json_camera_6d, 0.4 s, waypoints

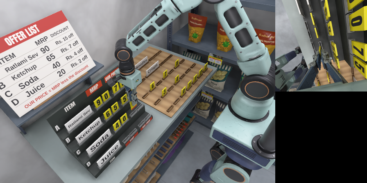R -22 44 924, 11 70 70, -76 -40 51, 4. Base. Camera 847, -10 -70 -70
{"arm": {"position": [-0.022, 0.044, 0.924], "rotation": [-0.638, 0.590, -0.496, -0.763, -0.396, 0.511], "gripper": 0.004}, "base": [0.000, 0.000, 0.000]}

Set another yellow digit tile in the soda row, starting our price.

{"arm": {"position": [-0.029, 0.052, 0.923], "rotation": [-0.639, 0.584, -0.500, -0.763, -0.399, 0.509], "gripper": 0.000}, "base": [0.000, 0.000, 0.000]}
